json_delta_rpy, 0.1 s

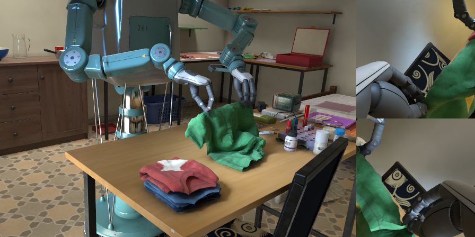R 529 -79 174, 30 11 -95, 89 32 32, 0, tips 14 48 121, 26 52 124, 4 56 124. L 539 113 168, 29 -11 -95, -89 32 -31, 0, tips 18 -43 122, 22 -57 125, 5 -55 123. Base. Camera 1246 -840 440, -71 64 -28, 66 75 4

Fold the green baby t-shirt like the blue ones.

{"right": {"position": {"x": -1.7, "y": 0.0, "z": -1.5}}, "left": {"position": {"x": -1.6, "y": 0.0, "z": -1.6}}}
